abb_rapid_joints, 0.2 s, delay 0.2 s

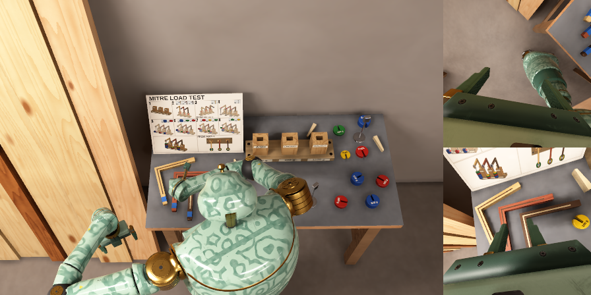R joints 54 4 -83 87 62 -127 -27, 458 -7 117, 50 -26 -82, -51 -86 -3, 40. L joints 97 80 -109 131 113 -97 -104, 305 340 224, -7 0 -100, -9 -100 0, 110. Torso joints 419. Base. Camera -410 218 1961, 44 -21 -87, -50 -87 -5
T_ROB_R: MoveAbsJ [53.9,3.7,-83.3,87.5,62.0,-126.8,-26.7], vmax, fine, tool0;
T_ROB_R: g_MoveTo 39.8;
T_ROB_L: MoveAbsJ [97.2,79.7,-108.6,131.1,113.2,-97.2,-103.7], vmax, fine, tool0;
T_ROB_L: g_MoveTo 110.0;
Set_torso [419.0];
Set_base [0.0,0.0,0.0];

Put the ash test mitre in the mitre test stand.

T_ROB_R: MoveAbsJ [53.9,3.7,-83.3,87.5,62.0,-126.9,-26.6], vmax, fine, tool0;
T_ROB_L: MoveAbsJ [97.2,79.7,-108.6,131.2,113.2,-97.2,-103.6], vmax, fine, tool0;
Set_base [5.4,77.5,0.0];
